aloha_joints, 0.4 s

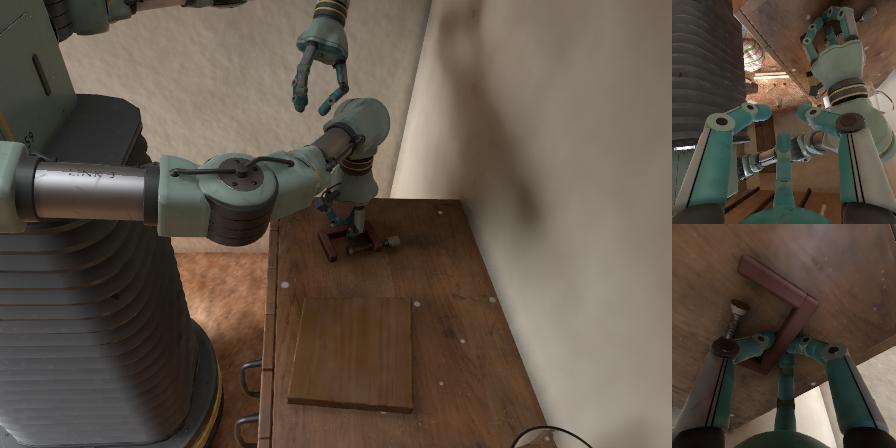R joints 78 -3 -84 53 -137 106 95, 582 45 16, 0 0 -100, -29 96 0, 10, tips 0 -19 147, 6 8 143, -7 8 143. L joints 85 45 -71 85 -86 104 11, 502 148 226, -22 -68 -70, 97 -9 -22, 35, tips 0 26 147, 22 -13 147, -22 -13 147. Torso joints 321. Camera 469 -588 647, 10 71 -70, 99 -6 8
[1.478, 0.780, -1.244, 1.489, -1.505, 1.808, 0.188, 0.25, 0.000, 0.026, 0.147, 0.022, -0.013, 0.147, -0.022, -0.013, 0.147, 1.362, -0.050, -1.470, 0.928, -2.400, 1.857, 1.664, 0.07, 0.000, -0.019, 0.147, 0.006, 0.008, 0.143, -0.007, 0.008, 0.143, 0.321]

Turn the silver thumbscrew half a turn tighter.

[1.474, 0.779, -1.241, 1.488, -1.504, 1.800, 0.209, 0.25, 0.000, 0.026, 0.147, 0.022, -0.013, 0.147, -0.022, -0.013, 0.147, 1.383, -0.039, -1.468, 0.954, -2.393, 1.879, 1.667, 0.00, 0.000, 0.005, 0.134, 0.005, -0.010, 0.137, -0.004, -0.010, 0.136, 0.321]
